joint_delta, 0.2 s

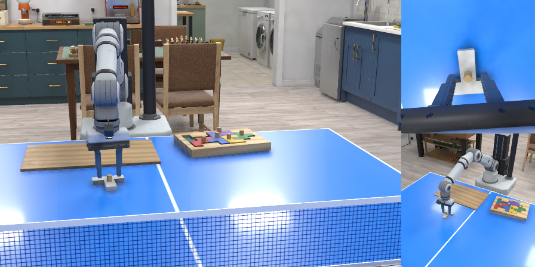R joints 2 52 61 0 67 -10, 751 -28 57, -1 0 -100, 13 -99 0, 42. Torso joints 405. Camera 2318 -30 581, -95 16 -26, 16 99 0

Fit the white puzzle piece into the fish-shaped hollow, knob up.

R501507501504494499484
